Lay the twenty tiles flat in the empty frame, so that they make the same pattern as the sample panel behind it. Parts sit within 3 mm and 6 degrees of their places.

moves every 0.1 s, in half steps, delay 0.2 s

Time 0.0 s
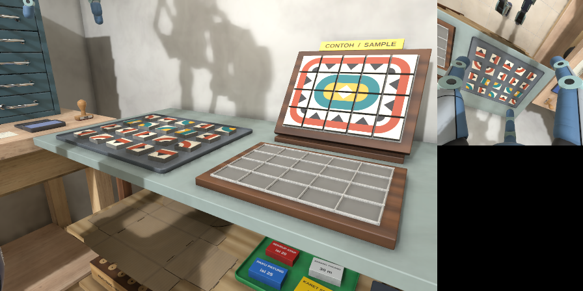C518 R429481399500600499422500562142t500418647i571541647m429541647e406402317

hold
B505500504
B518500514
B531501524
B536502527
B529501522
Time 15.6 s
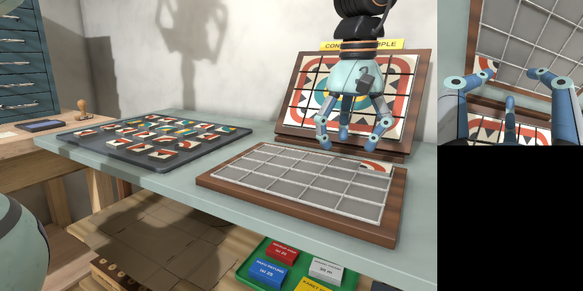C518 R562542372500600500430500572065t500459646i535520647m465520647e483444352

R406500553501532503500
R405500554502534501500
R405500554502534501500
R405500554501532503500
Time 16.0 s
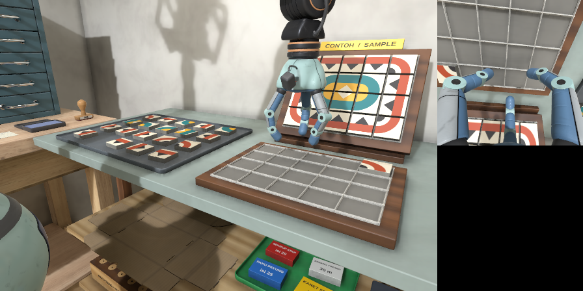C518 R539542385500600500453500588065t500459646i535520647m465520647e471432357

R408500554501532503500
R405502554499534502500
R405500554500534500500
R407500555502534501500
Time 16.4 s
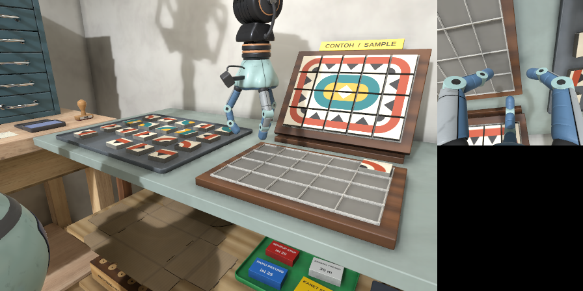C518 R518542396500600500476500597065t500459646i535520647m465520647e459425361

R408500554502534501500
R405500554501534503500
R405500554501534503500
R406502553502534501500
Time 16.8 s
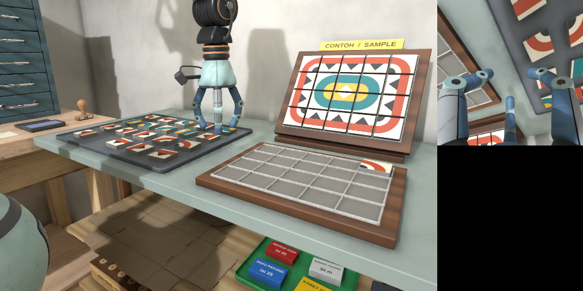C518 R500542406501600500498500600065t500459646i535520647m465520647e449421364

R406504553502534501500
R406510553501534503500
R408514554501532503500
R411516553502532501500
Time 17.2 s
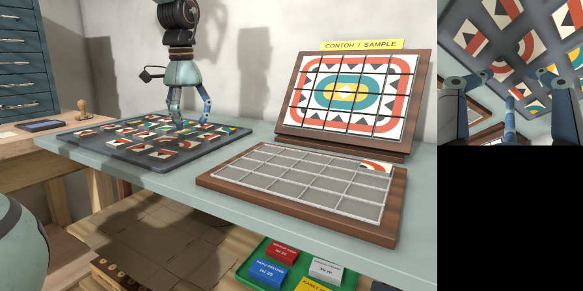C518 R477542419501600500527500596065t500459646i535520647m465520647e440418368

R415516551502532501500
R427516542501526503500
R442516533501520503500
R464514520502514501500
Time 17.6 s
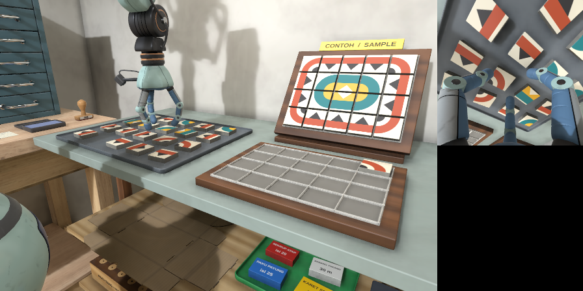C518 R457546430501600500549500587065t500459646i535520647m465520647e433420374

R478510512502508501500
hold
R499502502
R502502501500500500500
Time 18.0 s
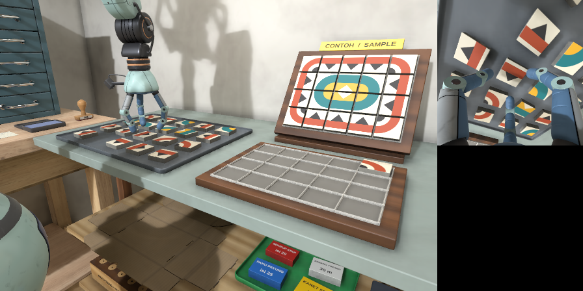C518 R448549435500600500558500581065t500459646i535520647m465520647e430421378

R500500500
hold
R500500500
hold
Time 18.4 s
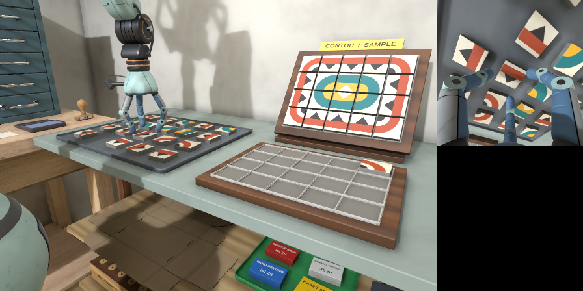C518 R448549435500600500559500581065t500459646i535520647m465520647e430422378

hold
R499510502
R496522502
R496526502
R497524501t500505501i495497500m506497500
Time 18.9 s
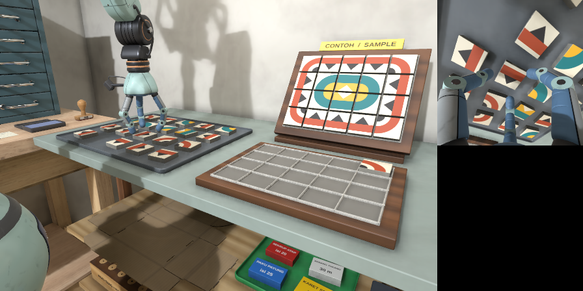C518 R447550435500600500559500581065t500459646i535520647m465520647e430422379

R499518502t500511501i489494500m511494500
R500512500t500512500i489494500m511494500
R500506500t500513500i500500499m500500499
Rt500503498i493497497m508497497
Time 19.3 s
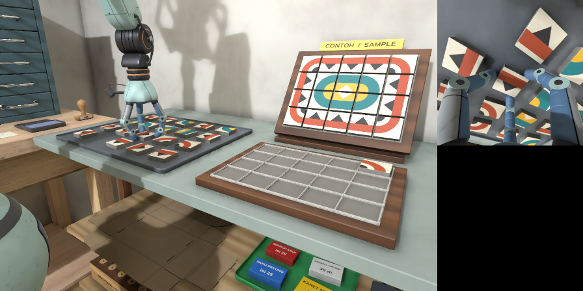C518 R447555435500600500559500581054t500466647i531518647m469517647e431425382

Rt500511495i481490492m519490492
Rt500516492i471484487m529483487
Rt500518492i470484486m530484486
Ri471486487
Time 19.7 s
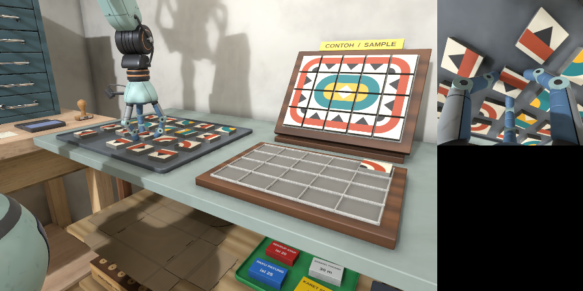C518 R447555435500600500559500581049t500471646i531516646m470516646e431425382

Rm529486487
Ri471487487
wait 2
R500496500
R500486500500502500500
R504468498i470487487m530487487
R511454493500504500500
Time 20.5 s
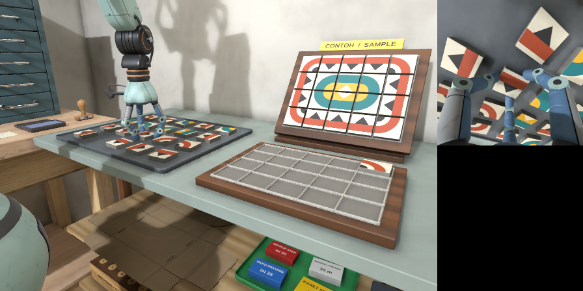C518 R447555435500600500559500581048t500472645i530516646m470515646e431425382

R531452484500512500500
R551458470500520500500
R572468460500528500500
R585480454500534500500
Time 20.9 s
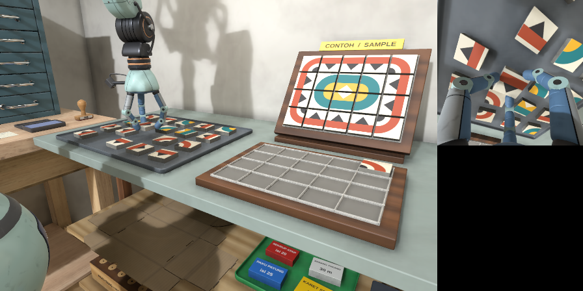C518 R450547434500600500562500578048t500472645i530516646m470516646e431421377

R592492451500536500500i469488487
R594498447500536500500m531488487
R594500447498536499500
R593500449498536499500
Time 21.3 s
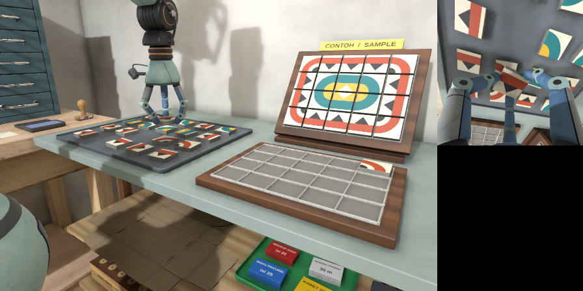C518 R467542425500600501579500561048t500472645i530516646m470516646e437418370

R593500449498536499500
R593500449500536500500
R593500449500538500500
R593500449499536497500t500515494i469488486m532488485
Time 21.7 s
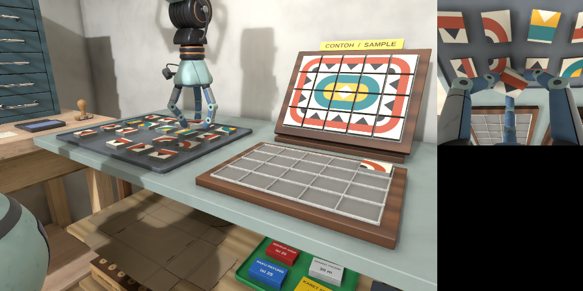C518 R488542414499600500593500538048t500472645i530517646m470516646e445420366

R593498449499536497500
R591500448498536499500
R593500449498536499500
R593500449500536500500
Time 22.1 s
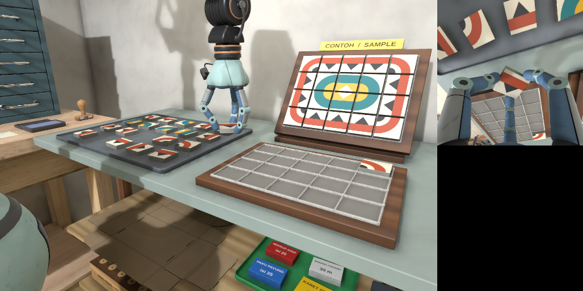C518 R508542403500600500599500511048t500472645i530517646m470517646e455423363

R593500449501536498500
R593502449499536497500
R594506447498536499500
R591510448500536500500
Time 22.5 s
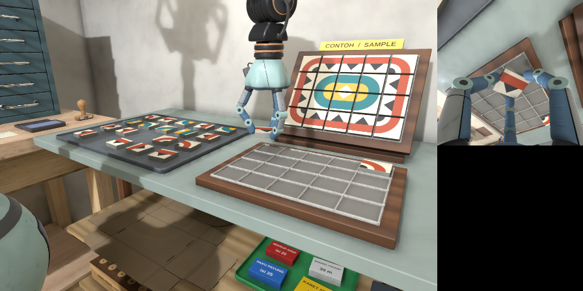C518 R529542392499600500599501483048t500472645i530517646m470517646e465429359

R590512450501536498500
R585512454499534497500
R571512461498528499500t500514495i468489486
R554510470498522499500
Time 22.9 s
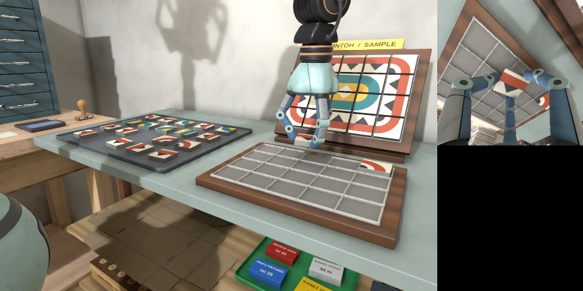C518 R549544381499600501590501457048t500472645i530517646m470517646e477439355

R536508480501514498500
R521506489501508498500m532489486
R509504496
hold
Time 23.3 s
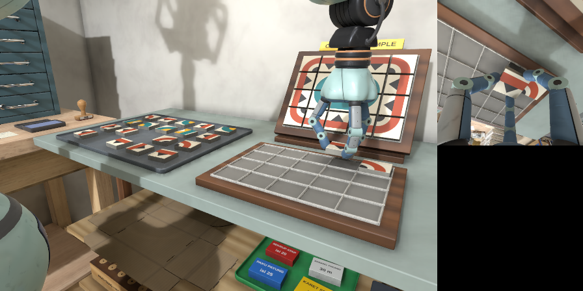C518 R562546375499600500582501442048t500472645i530517646m470517646e485448352

R500500500
hold
hold
R500506500
R500514500
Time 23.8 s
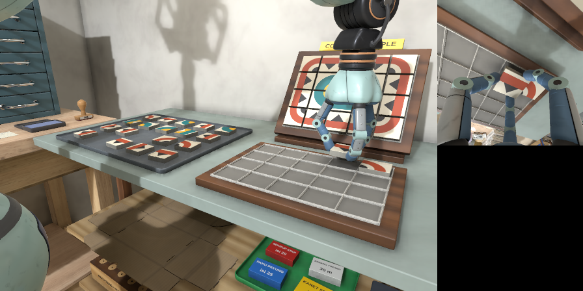C518 R563547374500600500581500441048t500472645i530517646m470517646e486449352

R500518500t500513496i469490487
R500516500t500509497i477490491m524490491
R500512500t500503499i491497498m509497498
R500508500t500499499i501501500m499501500
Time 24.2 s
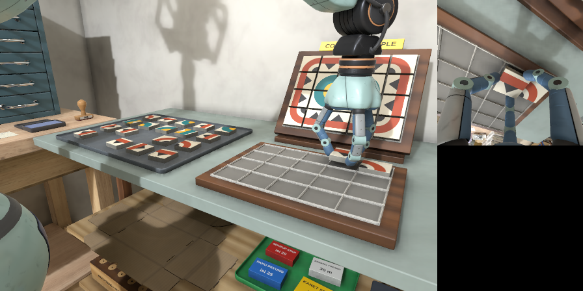C518 R563550374500600500581500441048t500472645i530517646m470517646e487450352

Rt500497500i502502500m497502500
R500498500t500496500i504503500m496503500
R500486500t500492501i504503500m496503500
R500478500t500493501i503502500m498502500
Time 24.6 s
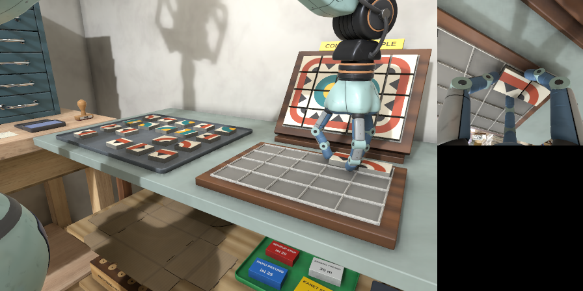C518 R563551374500600500581500441054t500470645i532518646m467518647e487451353

R500484500t500494501i500499500m500501500
R500494500i499499500m501500500
Rm501499500
hold
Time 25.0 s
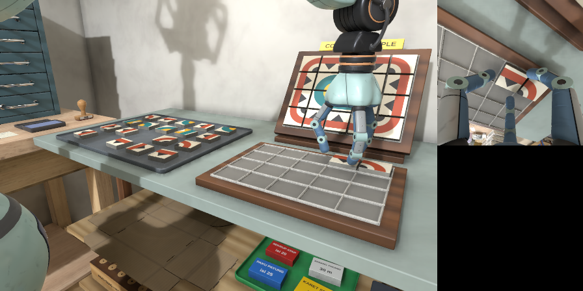C518 R563548374500600500581500441063t500462646i535520646m465520647e486450352

R497498501t500498500i501501500m499500500
R494490501
R486480503
R467476508500498500500
R445478513
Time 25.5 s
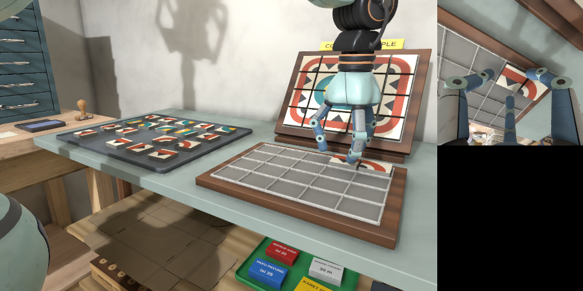C518 R562547374500600500581500441064t500460647i535520646m465520647e486449352

R420484519500498500500
R405490521500498500500
R396494523
R396498523499498502500
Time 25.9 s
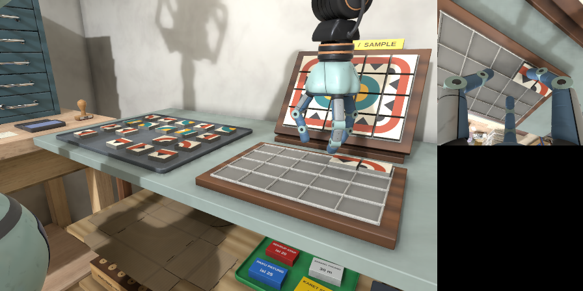C518 R554543376500600500581500442065t500460647i535520646m465520647e478438353

R396500523499496502500
R395502525
R394500524502496501500
R395500522
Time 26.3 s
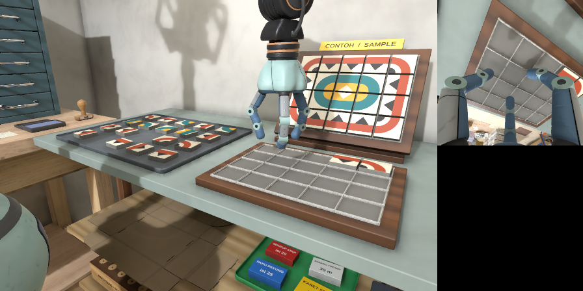C518 R529542381501600500583499444065t500460647i535520646m465520647e464426355

R396502523499498502500
R398506524499498502500
R395510525501498503500
R396512523501498503500
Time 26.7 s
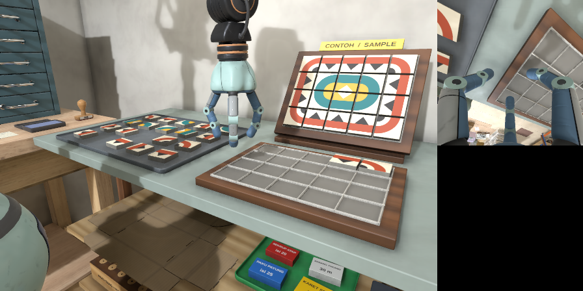C518 R506542386501600500584499446065t500460647i535520646m465520647e451418355

R401516523501496503500
R405518521
R421518517500498500500
R437516515
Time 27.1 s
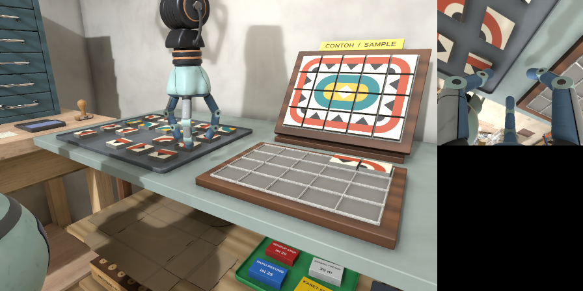C518 R483545390500600500585500447065t500460647i535520646m465520647e441413356

R459512510
R476510504
R489506503
hold
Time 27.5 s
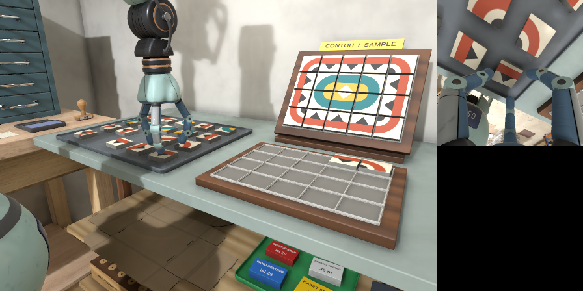C518 R469548393501600500586499448065t500460647i535520646m465520647e437412358

hold
hold
hold
R502510501502498501500
R503520502
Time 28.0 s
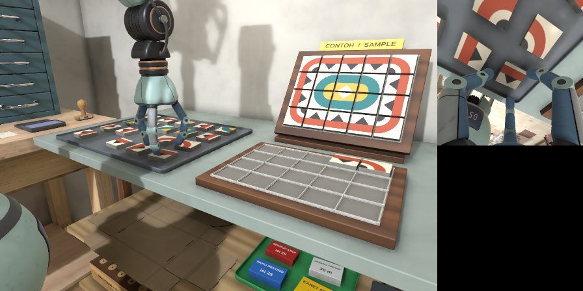C518 R468549394501600500586499448065t500460647i535520646m465520647e437412358

R503526502
R501524503t500506500i495497500m505497500
R500518500t500512500i490494500m511494500
R500510500t500512500i490494500
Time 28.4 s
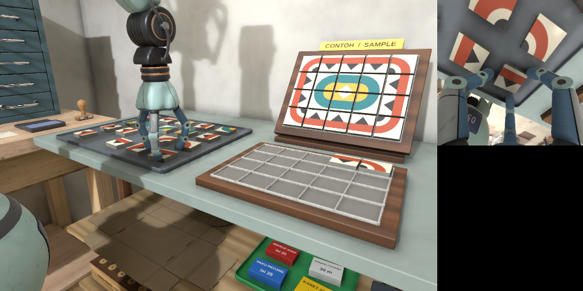C518 R468552394500600501586500449065t500460647i535520646m465520647e439414361

R500506500t500512500i499500500m501500500
Rt500503499i493497498m507497498
R500504500499500502500t500510495i482491493m518490493
Rt500516492i471484487m528484487
